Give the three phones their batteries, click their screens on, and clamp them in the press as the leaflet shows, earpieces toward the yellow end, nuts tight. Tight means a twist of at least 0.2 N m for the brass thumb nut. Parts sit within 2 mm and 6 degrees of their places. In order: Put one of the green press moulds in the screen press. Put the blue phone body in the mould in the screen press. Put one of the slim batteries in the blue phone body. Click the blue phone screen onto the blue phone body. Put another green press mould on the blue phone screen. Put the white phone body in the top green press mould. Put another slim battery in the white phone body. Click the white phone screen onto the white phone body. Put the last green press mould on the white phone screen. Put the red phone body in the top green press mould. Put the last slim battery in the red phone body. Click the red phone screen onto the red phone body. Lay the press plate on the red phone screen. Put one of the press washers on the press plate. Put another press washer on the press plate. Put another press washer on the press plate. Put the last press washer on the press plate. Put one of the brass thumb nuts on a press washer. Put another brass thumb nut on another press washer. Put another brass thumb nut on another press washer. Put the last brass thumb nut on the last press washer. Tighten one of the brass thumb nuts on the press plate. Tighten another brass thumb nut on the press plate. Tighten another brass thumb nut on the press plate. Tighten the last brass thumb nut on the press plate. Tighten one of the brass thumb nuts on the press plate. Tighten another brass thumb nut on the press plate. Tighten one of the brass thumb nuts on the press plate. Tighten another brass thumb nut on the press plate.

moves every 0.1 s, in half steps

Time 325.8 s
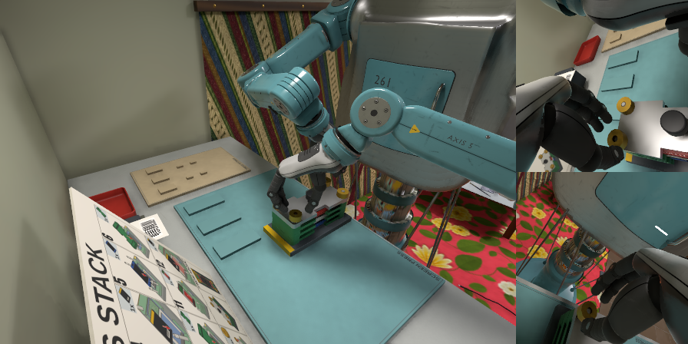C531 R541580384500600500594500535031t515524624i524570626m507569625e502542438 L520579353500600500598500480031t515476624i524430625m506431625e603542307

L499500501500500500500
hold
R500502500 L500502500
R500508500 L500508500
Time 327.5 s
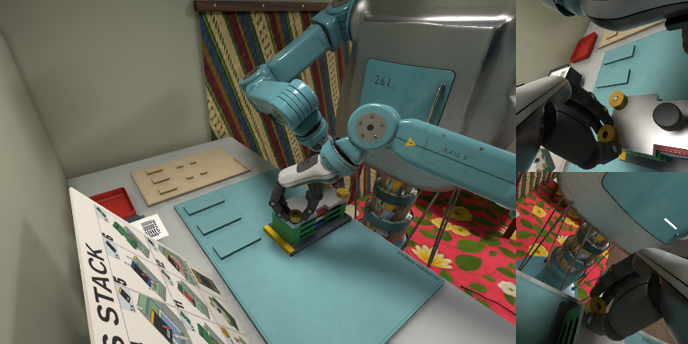C531 R541585384500600500594500535018t516531624i524564625m506565625e503545439 L520585353500600500598500480019t516470624i523437624m506437625e604544308

R500500500500540500500 L500500500500540500500i499506499m500510497e496472483
R500500500500576500500e487512564 L500500500500576500500t500489497i499503499m500507497
R501500501500594500500t501513497m500493498 L499500499500592500500
R501500501500596500500 L499500499501596499500t499488497i500504499
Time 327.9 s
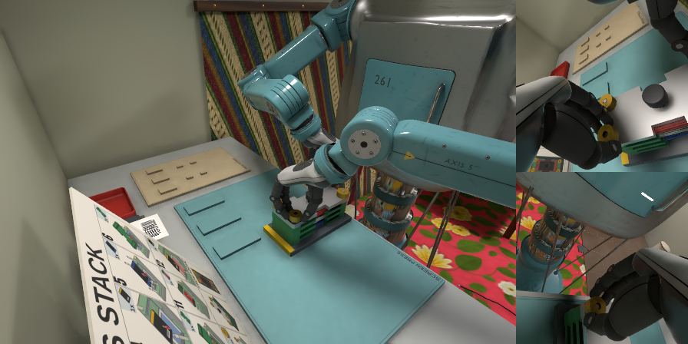C531 R541585384500600500599500490018t515531624i524563625m506564625e501547450 L520585353500600499579499439019t517470624i523436625m506437625e601537305

R500500500500598500500t501511497i499494498m500494498 L499500499501600499500t499487496i500505499m500507497
R500500500500606500500t502510497i499495499m500495498 L499500499500608500500t499486496
R501500499499616499500t501507498i499497499m500496499 L497500500500616500500t499490497i499504499m500506498
R503502500499620499500t500502500i500499500m500499500e539542555 L499500501500622500500t499497499i499501499m500502499
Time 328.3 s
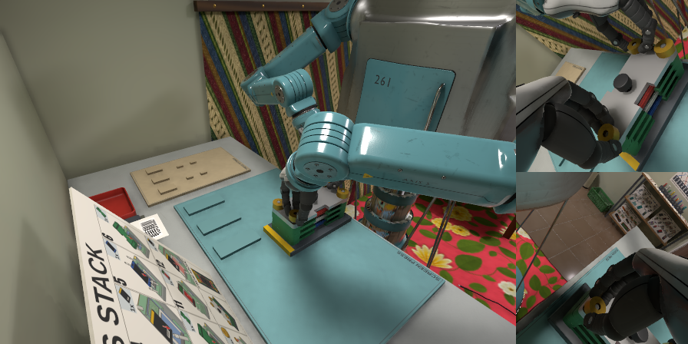C531 R541585384499600501564501423019t515530624i524563625m507564625e503552467 L520585352500600500514500401018t517470624i524436625m506437625e588534311

R501500499499604499500t499500500i500501500m500501500 L499498501500606500500t500501500i500499500m500499500
R500500500499522499500t500499500m500501500 L500498500500524500500t499501500i500499500m500498500
R500502500500434500500t501499500i500502500m500502500 L500500500499434499500t499502500i500498500m500498500
R499502499501390501500t501498500i500503500m500502500e457454458 L503502497499388499500i500498500m500497500e590522431
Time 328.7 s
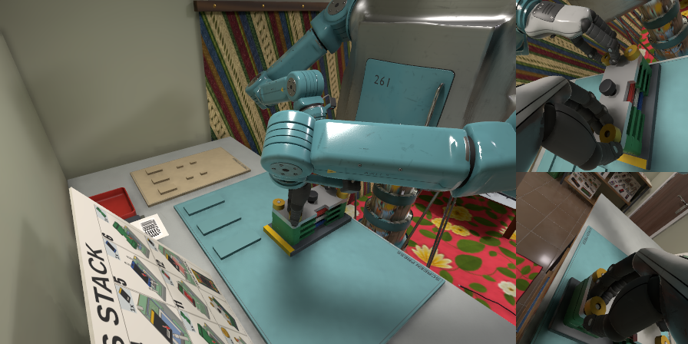C531 R541585384500600500548500412022t514528624i524565625m507566626e504553469 L519584353500600500494500400023t516473624i524434625m506435625e583533315

R499500499500380500500t500497500i500503500m500503500 L503502500500380500500t501501500m500498500
R499498499501386499500t500498500m500502500 L503500503500386500500
R499498499501392499500t501501500i499499500m500499500 L502500504501394501500t499500500i500499500e565528476
R500498500501392499500t501502500i499499500 L502500504500396503500t498496500i500503500m500504500e556570510
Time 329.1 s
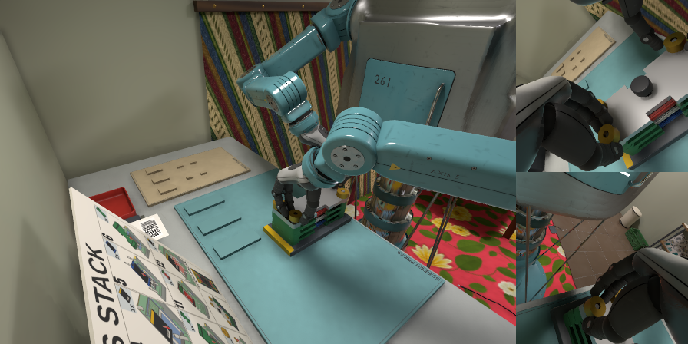C531 R541585384500600500597500476027t514526624i524567625m507568626e500546454 L520585353501600499569499428025t517473624i524433625m506433625e599537305

R500500500500388500500t501510498i499495499m499495498 L500500503500390503500e543592539
R500500500500436500500t500504500i500496500m500496500 L499498499t499501500
R500498500501522501500t501509498i500496499m500496499 L500498497501520501500t500499500i500498501m500501500
R501500501501586501500t501516495i499492498m500493498 L500500500500586500500t502489497i499502499m500505498
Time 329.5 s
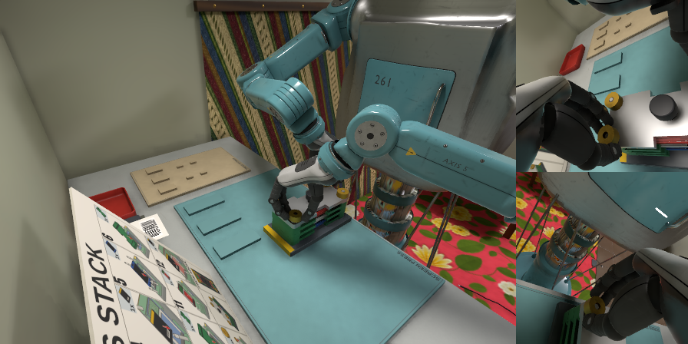C531 R541585384500600500599500513020t515529624i524565626m507565625e500544445 L520585353501600500591500458022t515473624i524435625m506436625e604547309

R501500501500608500500t502519493i499491497m499492496 L499500499500606500500t502479494i499507498m500509496
R501500501500612500500t502516495i499493498m499493497 L499500499500610500500t502478492i499510497m500510495
R501500501499614499500i499492498 L499498501500616500500t500480493m500510496
R503500500499618499500t501510498i499495499m500495499e528534574 L499498501500622500500t500487496i499506498m500507497
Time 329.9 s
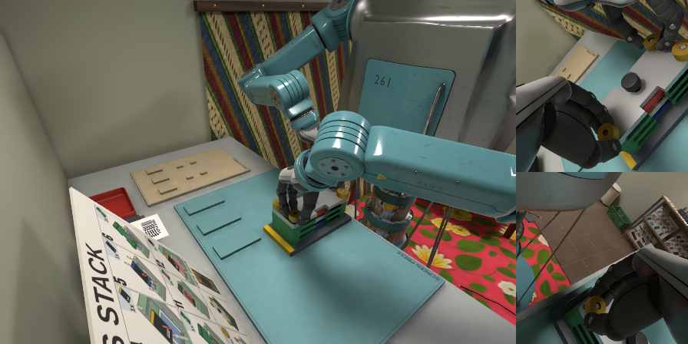C531 R541585384499600500578501437018t515531624i524564625m506564625e500549464 L520585352500600499533499406017t517469624i524436625m506437625e593540311

R503500500499620499500t500503500i500499500m500499500 L499498501500622500500t500497499i499502499m500502499
R503498500499600499500t500500499i500501500m500501500 L499498501501600499500t500501500i500499500m500499500
R501500499499514499500t501499500i500502500m500502500 L501498501499514499500t499502500i500499500m500498500
R500500500500428500500i500502500m500502500 L501498501499428499500t499502500i500498500m500498500
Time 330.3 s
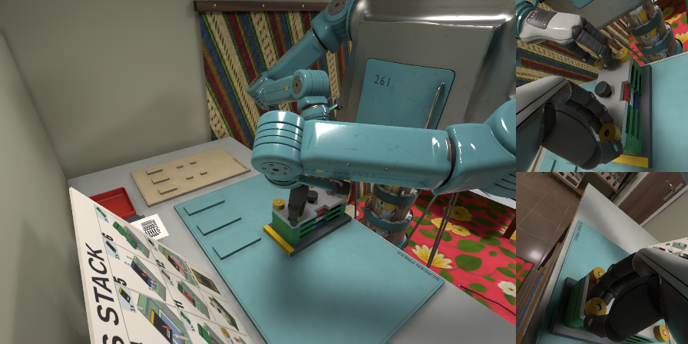C531 R541585384500600500533500405021t514529624i524565625m506566625e506554471 L519585353500600500477500403022t518472624i524434625m506436625e579534320

R499500499501386501500t501499500i500503500e458454454 L504500498499386499500m500498500
R499500499501378499500 L503500500500380500500
R499500499501380499500 L503500503501382501500i500501500e588540466
R499498499500382500500t500503500i500497500m500497500 L502500504501384501500t498498501i500500501m500502501e572564501
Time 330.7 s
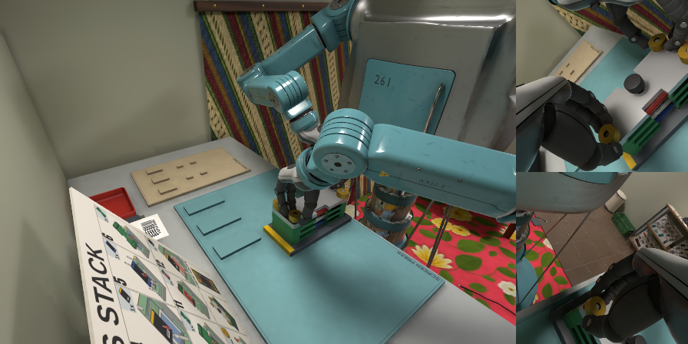C531 R541585384500600500592500461024t515528624i524567625m506567625e499546458 L520585352501600499557499418024t517472624i524433625m506434625e598542310

R500498500500382500500i499498500m500499500 L500500503501384501500t498497501i500503501m500503501e554568524
R500498500501392499500t500501500m500499500 L499500499500392503500t499501500i500503500
R500498500501466499500t500502500i500499500m500498500 L499498499499468501500t501496499i500501500m500502499
R500500500503556500500t500510498i500495499m500494498 L500500500500556500500t502487496i499503498m500505497
